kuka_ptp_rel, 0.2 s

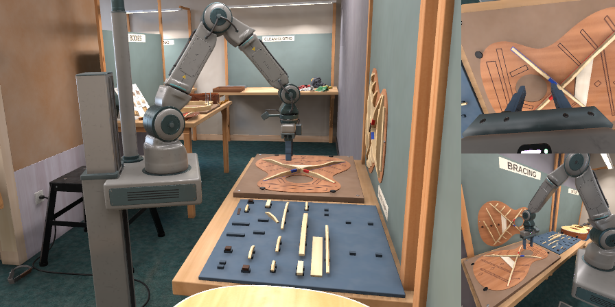R joints -24 27 -20 117 15 38 13, 498 59 104, 1 0 -100, 32 95 1, 52. Torso joints 564. Base. Camera 134 -1399 482, 10 97 -24, 99 -11 -3

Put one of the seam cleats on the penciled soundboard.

PTP_REL {A1 3.89, A2 -3.07, A3 -0.44, A4 5.33, A5 -0.28, A6 -2.25, A7 -4.85}
